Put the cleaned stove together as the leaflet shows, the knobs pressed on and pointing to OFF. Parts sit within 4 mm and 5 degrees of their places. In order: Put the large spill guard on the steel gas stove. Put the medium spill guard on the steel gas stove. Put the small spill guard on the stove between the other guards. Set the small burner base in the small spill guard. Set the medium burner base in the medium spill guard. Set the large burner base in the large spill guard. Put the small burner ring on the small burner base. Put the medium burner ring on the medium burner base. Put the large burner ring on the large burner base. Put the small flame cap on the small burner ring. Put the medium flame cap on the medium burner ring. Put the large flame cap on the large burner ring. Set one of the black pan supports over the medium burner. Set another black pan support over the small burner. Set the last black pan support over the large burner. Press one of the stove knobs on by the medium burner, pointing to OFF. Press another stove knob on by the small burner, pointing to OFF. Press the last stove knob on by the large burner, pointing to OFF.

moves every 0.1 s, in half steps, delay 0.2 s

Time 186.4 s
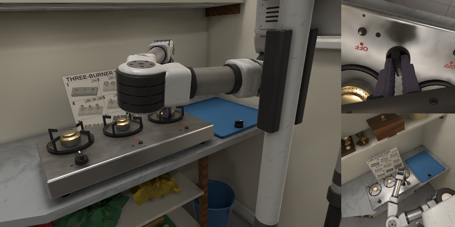C521 R492578447501600500445500416011e484527359

R431494440498542500500
R431508442498540500500
R436526447498536500500
R456540463500524500500
R479542482500514500500
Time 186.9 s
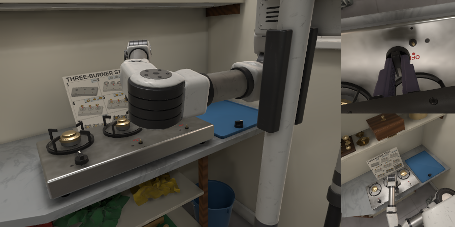C521 R473578431501600500418501443011e493531344

R495528495
R500512500
hold
hold
hold
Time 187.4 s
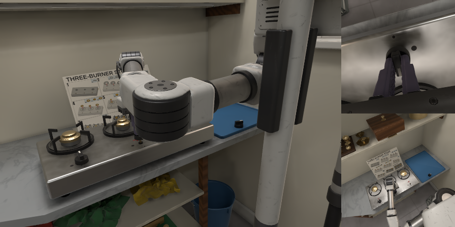C521 R470584428501600500415501448011e494534342

R500502500502498501500
R500504500502496501500
R501506498
R501508498
R500510500
R500512500
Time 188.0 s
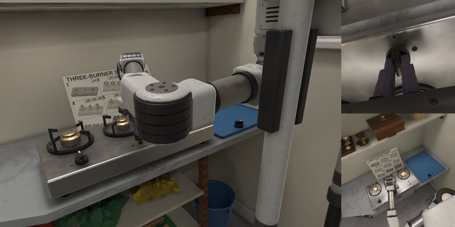C521 R470585428500600501416501446011e494535341

R500512500
R500512500
R500512500
R500512500
R500512500
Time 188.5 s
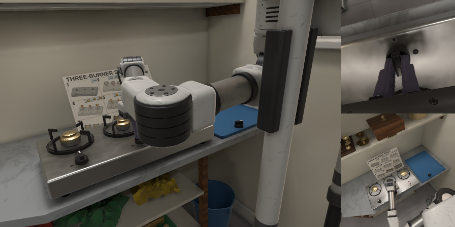C521 R470588428500600501416501446011e494536341

R500516502
R500520502
R500524502e500522502
R500528502e502524500
R500502502e500494500
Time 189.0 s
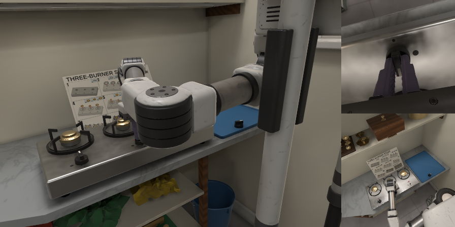C521 R470588428500600501416500446011e494537342

Re500492500
hold
hold
hold
hold
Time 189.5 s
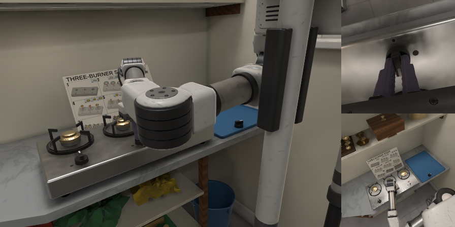C521 R470589428500600501415501447011e495536341

R500498502
R500494502
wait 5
R500500500
hold
hold
hold
R500500500500500500513
hold
hold
hold
hold
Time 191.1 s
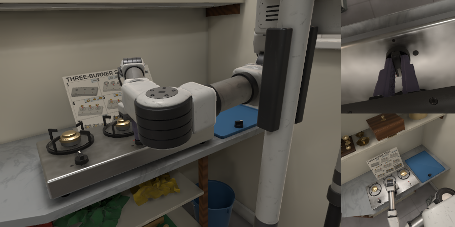C521 R470589428500600501415501447015e495536341

hold
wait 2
R502474501
R508450506500498500500
R532438521500490500500
R558448536500482498503
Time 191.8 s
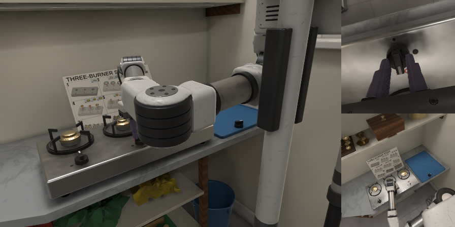C521 R471584429500600501416501446024e494534342

R582470551500474498500
R592490559500472500500
R596508562500470500500
R596514562500470500500
R596516562501470498500
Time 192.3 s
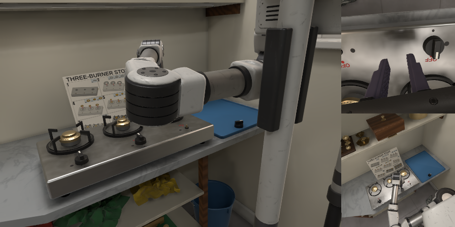C521 R490577440500600500429500430027e488528351

R596516562501470498500
R596516562502470500500
R596516562500470500500
R596514562500470500500
R597514564501470498500e476504618
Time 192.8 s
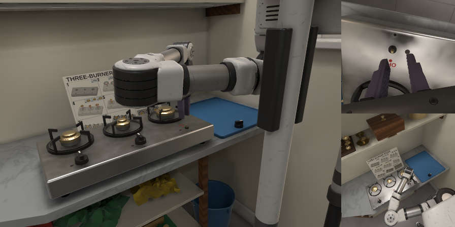C521 R514581455500600500449500414027e479526372

R596514562501470498500
R596516562501470498500
R596516562500470500500
R596516562502470500500
R596514562502470500500
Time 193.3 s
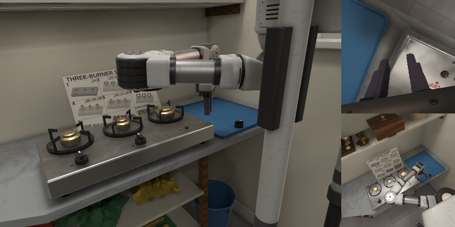C521 R538585470501600500473500404027e476526405

R596514562502470500500
R596518562500470500500
R594522560501470498500
R585536556501472498500
R572550547502476500500
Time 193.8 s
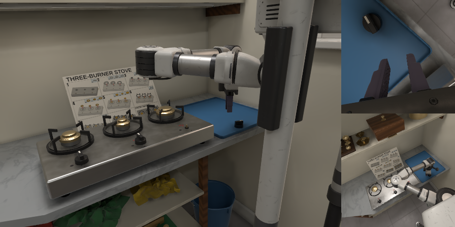C521 R562590485501600499498499400027e486526437

R546554530500486500500
R522548513
R503528503
R498510500502500500500
R498500500
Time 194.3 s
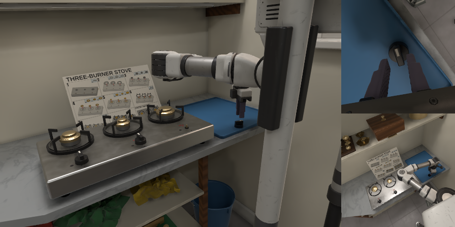C521 R572601492501600499510499400027e493531450

hold
hold
R498504499500496500500
R495508497500492498500
R495520497500492498500e496522493
R498530499500494500500
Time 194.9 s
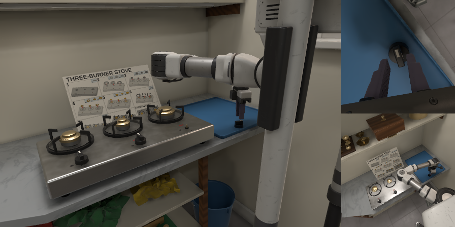C521 R572601492501600500512500401027e493532449

R500532500
R500526500
R500516500
hold
hold
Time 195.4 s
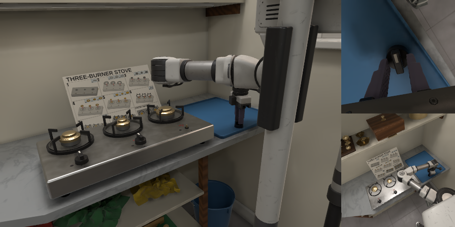C521 R571607492501600500515499401027e493536449

R500500500500500500473
hold
hold
hold
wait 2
R500498500
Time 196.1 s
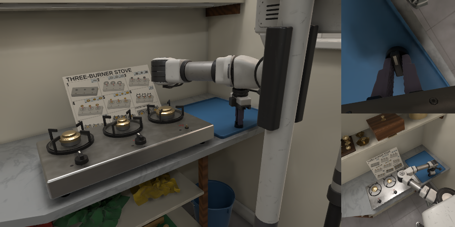C521 R571608492501600500515499401012e493536449

R500490500
R500480500
R500474500
R500478500
R500486500
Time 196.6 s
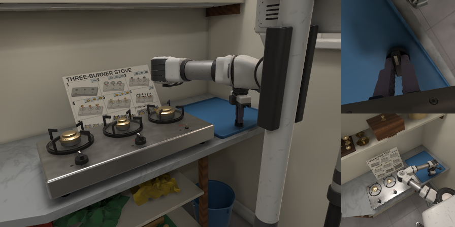C521 R571605492501600500515500401011e492535448

hold
hold
hold
R493496496500492500500
R483490490500484500500
R471484482500474500500
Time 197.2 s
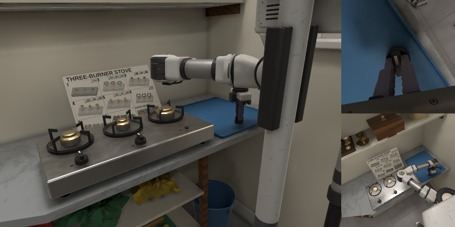C521 R571603492501600500515499401011e492534448

R462480476500466500500
R457476475500462500500
R457476473500460500500
R459476473498460500500
R459476473498460500500
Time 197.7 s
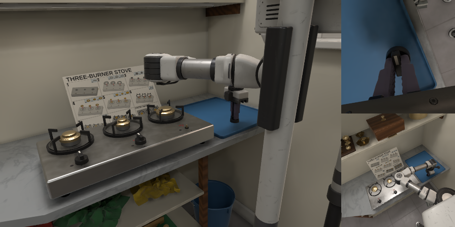C521 R564599487501600500537500407011e487531440

R457476473500462500500
R457476473500462500500
R457476473500460500500
R457476473500460500500
R457476473500460500500
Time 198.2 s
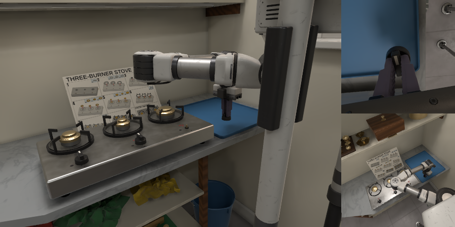C521 R553592480501600500569499427011e480527424

R457476473498462500500
R459476473498460500500e489492443
R459476473500460500500
R459476473500460500500
R457476473500462500500
